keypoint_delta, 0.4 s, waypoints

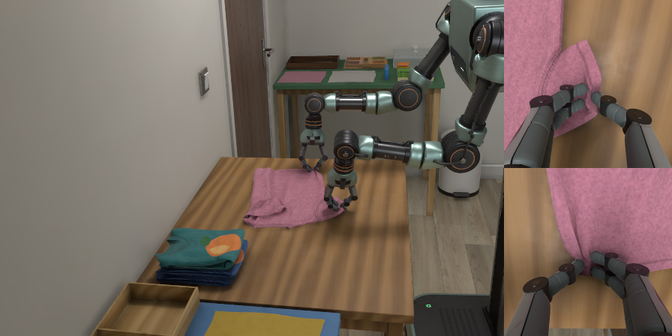R 163 842 1930, -6 99 -13, -99 -5 10, 8, tips 0 -14 145, 12 11 147, -12 12 146. L 217 841 1624, -5 96 28, 99 8 -9, 6, tips 0 13 145, 12 -9 147, -12 -11 146. Base. Camera 861, -3 39 92, 100 7 0

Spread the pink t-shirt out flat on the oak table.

R495502500493500501508501499t500506500i500492500m500495501 L495504500496499501506500500t500492500i500508500m500506501 B500500500
